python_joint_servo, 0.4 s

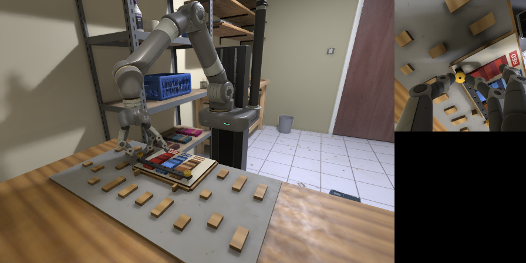R joints 14 25 5 103 -19 60 -172, 585 -91 90, 0 0 -100, -86 52 0, 20, tips 0 -23 176, 30 95 176, 0 20 177, -30 101 174. Torso joints 663. Base. Camera 1014 457 408, -79 -51 -35, -53 85 -3
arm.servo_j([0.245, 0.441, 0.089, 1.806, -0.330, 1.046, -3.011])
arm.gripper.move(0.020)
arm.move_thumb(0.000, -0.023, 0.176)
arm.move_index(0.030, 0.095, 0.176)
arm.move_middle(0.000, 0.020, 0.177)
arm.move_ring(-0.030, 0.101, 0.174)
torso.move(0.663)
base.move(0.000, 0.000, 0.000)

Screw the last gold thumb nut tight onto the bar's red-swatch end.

arm.servo_j([0.300, 0.449, 0.157, 1.814, -0.365, 1.031, -2.975])
arm.gripper.move(0.006)
arm.move_thumb(0.000, -0.015, 0.173)
arm.move_middle(0.000, 0.010, 0.174)
